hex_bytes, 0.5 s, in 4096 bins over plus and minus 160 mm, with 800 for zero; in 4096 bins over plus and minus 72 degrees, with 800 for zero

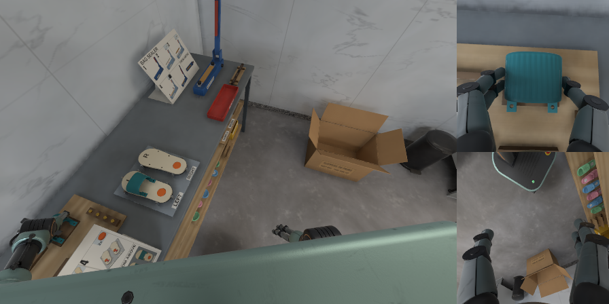R 222 722 74, -1 100 6, -63 -5 77, 126, tips 0 -75 146, 12 74 147, -12 74 147. L -715 830 156, -50 85 19, 35 0 94, 88, tips 0 54 146, 12 -51 147, -12 -51 147. Base. Camera 1678, 0 84 54, 100 0 0

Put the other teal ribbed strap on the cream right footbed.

8018018008008008000008008008008008008008008008008B47FF6C78008008006C0800800800800800800800800800800800800
